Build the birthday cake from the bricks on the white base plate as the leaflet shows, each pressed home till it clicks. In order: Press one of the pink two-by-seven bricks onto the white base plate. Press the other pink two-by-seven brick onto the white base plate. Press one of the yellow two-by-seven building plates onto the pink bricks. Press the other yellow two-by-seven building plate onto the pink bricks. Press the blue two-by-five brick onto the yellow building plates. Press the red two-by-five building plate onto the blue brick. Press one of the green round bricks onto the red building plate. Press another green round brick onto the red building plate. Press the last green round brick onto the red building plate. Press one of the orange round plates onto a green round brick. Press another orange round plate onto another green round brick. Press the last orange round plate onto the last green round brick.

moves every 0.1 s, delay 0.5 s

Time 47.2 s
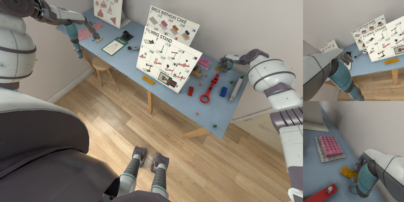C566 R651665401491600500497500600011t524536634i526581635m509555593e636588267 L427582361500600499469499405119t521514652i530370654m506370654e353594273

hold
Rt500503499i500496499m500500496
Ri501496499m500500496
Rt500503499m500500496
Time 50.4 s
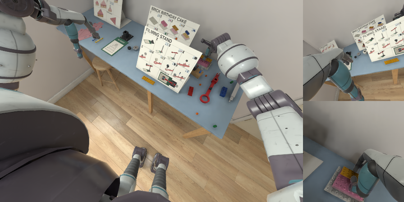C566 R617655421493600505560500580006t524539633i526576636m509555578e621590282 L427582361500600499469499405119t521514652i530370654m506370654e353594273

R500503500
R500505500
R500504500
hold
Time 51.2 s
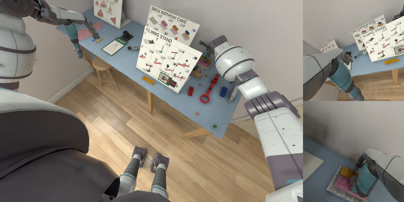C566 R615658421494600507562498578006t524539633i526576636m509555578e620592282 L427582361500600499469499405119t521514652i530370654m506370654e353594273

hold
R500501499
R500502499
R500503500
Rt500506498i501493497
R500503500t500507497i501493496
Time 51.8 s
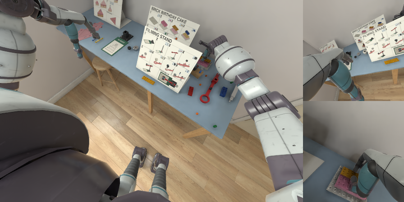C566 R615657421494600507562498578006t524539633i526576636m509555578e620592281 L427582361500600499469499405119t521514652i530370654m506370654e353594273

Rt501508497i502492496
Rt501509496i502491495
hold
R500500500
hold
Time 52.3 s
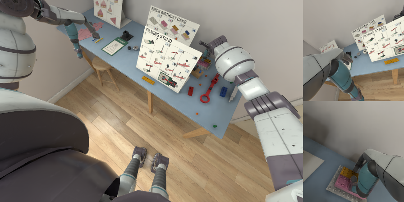C566 R615658421494600507562498578006t524539633i526576636m509555578e620592282 L427582361500600499469499405119t521514652i530370654m506370654e353594273

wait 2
Rt500508497i501492496
R500501500t500503499i500497499
R500502500t500499500i501500500
Ri500501500
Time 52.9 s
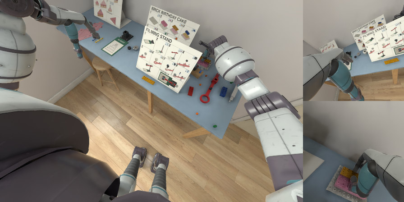C566 R615658421494600507562498578006t525539633i526576635m509555578e620592282 L427582361500600499469499405119t521514652i530370654m506370654e353594273

Rt500499500
R500502500t500498500i499502500
Rt500496501i500503500
Rt500496501i500503500
Rt500496501i500503500
R500501500
Rt500497501
R500498500i500499500
R500495500t500497501
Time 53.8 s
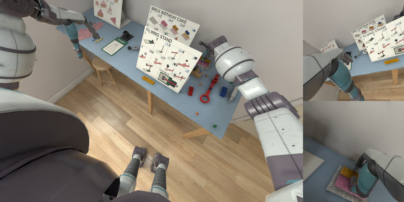C566 R615658421494600507562498578008t525537632i526577635m509555578e620592282 L427582361500600499469499405119t521514652i530370654m506370654e353594273

R503494498499500501500t500499501m500500501
R506495496t500502500i500501500m500499507
R506497496t500503500m500498509
Rm500499509
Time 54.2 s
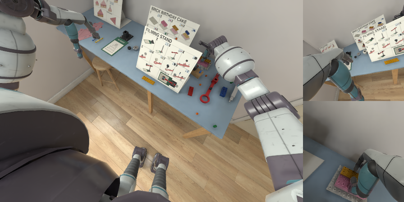C566 R615658421494600507562498578013t525534633i526580635m509555578e620592282 L427582361500600499469499405119t521514652i530370654m506370654e353594273

Rm500500507
Rm500501505
Ri500499500
Rt499504499i500496500
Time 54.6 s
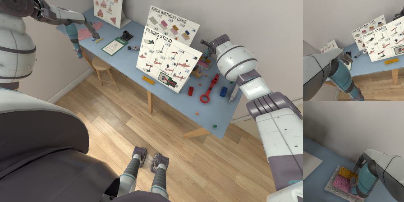C566 R617656419493600506562499578012t525535634i526580635m509554585e622591281 L427582361500600499469499405119t521514652i530370654m506370654e353594273

Ri500495500
Rt500504500i500495500
Ri500495500
Rt500502500
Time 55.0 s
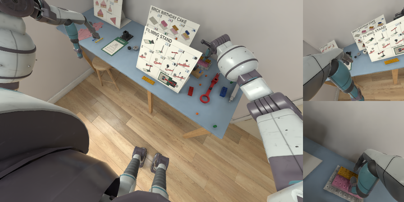C566 R617656419493600506562500578011t525536634i526580635m509554592e622591280 L427582361500600499469499405119t521514652i530370654m506370654e353594273

Rt500503500i500498500
Rt500504500
Rt500501499i500498499
Rt500499500i500500501
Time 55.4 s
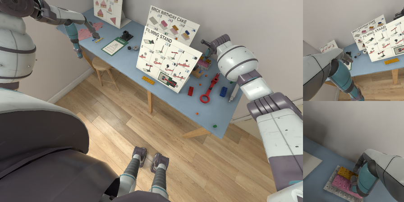C566 R617656419493600506562500578004t524540633i527575635m509554592e622591281 L427582361500600499469499405119t521514652i530370654m506370654e353594273

Rt500501500i500501500
R500502500i500501500
R500505500
R500509500
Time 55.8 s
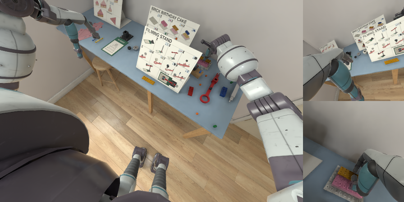C566 R617656419493600506562500578000t524543633i527571635m509554592e622591281 L427582361500600499469499405119t521514652i530370654m506370654e353594273

R500510500
R500513499
R500518499499500500500t500499501i500501501
R500523499t500501500i500499500
R500528499t500503500i500496500m500500497
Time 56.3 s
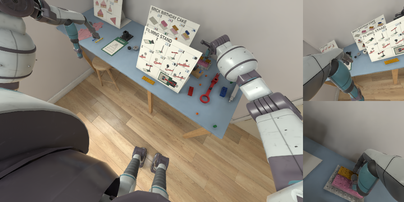C566 R617657420493600506562499578000t524544633i527572635m509555592e621592281 L427582361500600499469499405119t521514652i530370654m506370654e353594273

R500531499t501506499i501493499m500499496
R500531499t501506500i501493499
R499531498m500500496
Ri500496502m500500496
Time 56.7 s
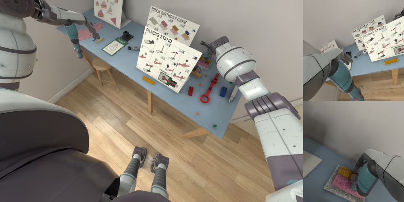C566 R617658421493600507562499578000t524544631i527573633m509555592e621593282 L427582362500600500469500405119t521514652i530370654m506370654e354594274

R498522496t500500503m500500496
R498513496m500500496e502501498
R498504497e504498498
R498497498m500500496e504496499
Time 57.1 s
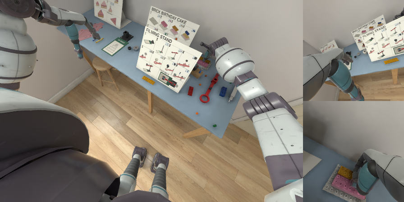C566 R618660422493599508562499578000t525552627i528569629m509554588e620593283 L427582362500600500469500405119t521514652i530370654m506370654e354595274

R498495498t500499502m500501497
R499496499t499493504i499505504m500500508
Ri499505503
hold
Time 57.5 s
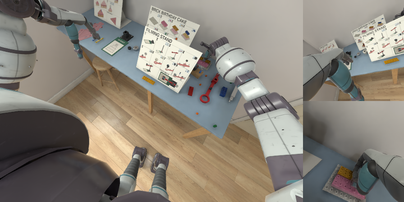C566 R617659420493600507562499578000t525552628i528568631m509554583e621592281 L427582361500600499469499405119t521514652i530370654m506370654e353594273

Ri500501500m499501505
hold
R500499500t500497500i500503500 L500500500
R500496500t500494500i499506500m500500501
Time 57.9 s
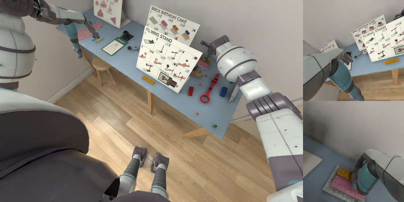C566 R617657419493600506562500578000t524546632i527571635m509554587e621592281 L427581361500600500469500405119t521514652i530370654m506370654e353594273

R500493500t500492500i499508500
R500492500
R500489496
R500486490
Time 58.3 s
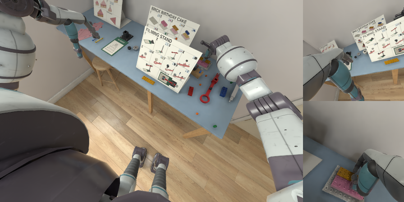C566 R617657419493600506562500578000t524544633i527572635m508555592e621592281 L427582361500600500469499405119t521514652i530370654m506370654e353594273

R501486478
R501489464
R500493452e531504459
R500495447e532502455
